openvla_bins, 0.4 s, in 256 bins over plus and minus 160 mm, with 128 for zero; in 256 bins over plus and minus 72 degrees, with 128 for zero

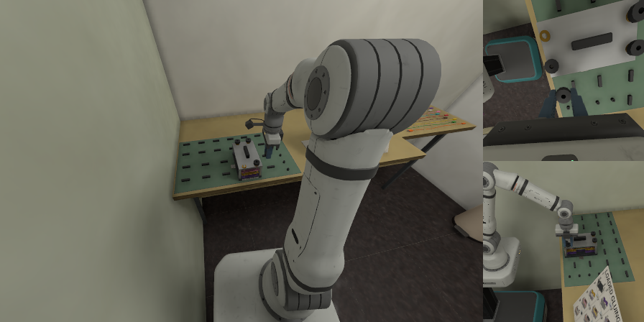R 114 -34 696, -1 70 72, -8 -71 70, 25. Camera 1456, 0 -70 -72

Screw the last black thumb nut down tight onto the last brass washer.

94 136 120 128 74 72 34
